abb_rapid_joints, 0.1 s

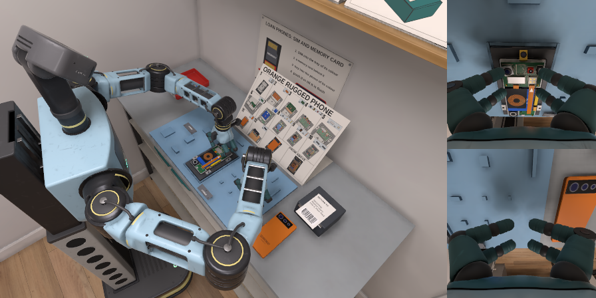R joints 93 54 -100 106 -91 82 -51, 466 -226 74, 0 0 -100, 21 -98 0, 18, tips 19 -17 109, 19 17 109, -19 17 109, -19 -17 109. L joints 75 18 -82 85 -102 92 -12, 475 29 44, -5 -1 -100, 21 -98 0, 46, tips 19 31 115, 19 -31 115, -19 -32 115, -19 31 115. Torso joints 646. Base. Camera 175 -588 900, 28 56 -78, 90 -44 1
T_ROB_R: MoveAbsJ [92.8,54.4,-100.1,105.8,-90.6,81.9,-50.6], vmax, fine, tool0;
T_ROB_R: g_MoveTo 18.0;
T_ROB_R: Set_thumb [18.6,-17.0,108.9];
T_ROB_R: Set_index [18.6,17.2,109.1];
T_ROB_R: Set_middle [-18.6,16.8,108.8];
T_ROB_R: Set_ring [-18.6,-16.7,108.9];
T_ROB_L: MoveAbsJ [74.6,18.4,-82.3,84.9,-102.3,92.0,-12.4], vmax, fine, tool0;
T_ROB_L: g_MoveTo 45.5;
T_ROB_L: Set_thumb [18.6,30.9,115.0];
T_ROB_L: Set_index [18.6,-30.9,115.2];
T_ROB_L: Set_middle [-18.6,-31.5,115.4];
T_ROB_L: Set_ring [-18.6,31.2,115.2];
Set_torso [646.1];
Set_base [0.0,0.0,0.0];

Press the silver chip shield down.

T_ROB_R: Set_thumb [18.6,-17.3,108.9];
T_ROB_R: Set_index [18.6,17.5,109.2];
T_ROB_R: Set_middle [-18.6,16.3,108.6];
T_ROB_R: Set_ring [-18.6,-16.6,108.8];
T_ROB_L: MoveAbsJ [73.1,19.0,-81.7,86.7,-99.7,92.9,-11.6], vmax, fine, tool0;
T_ROB_L: g_MoveTo 37.7;
T_ROB_L: Set_thumb [18.6,26.3,111.0];
T_ROB_L: Set_index [18.6,-26.8,111.2];
T_ROB_L: Set_middle [-18.6,-26.9,111.4];
T_ROB_L: Set_ring [-18.6,26.6,111.2];
Set_base [-0.2,0.0,0.0];
